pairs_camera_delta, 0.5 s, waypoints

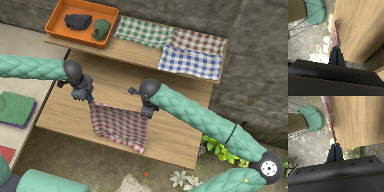R 22 80 1453, -1 50 86, 27 -83 49, 2. L -240 15 1485, 23 55 80, 28 -83 48, 2. Base. Camera 1705, 1 -46 -89

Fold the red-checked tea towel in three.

R: position x=+22 y=-36 z=+96 rotation rx=+10.2 ry=+2.6 rz=-1.3 grip=-2 | L: position x=+21 y=-36 z=+96 rotation rx=+9.9 ry=+2.5 rz=-1.2 grip=-1 | base forward=+0 left=+0 turn_left=+0.0
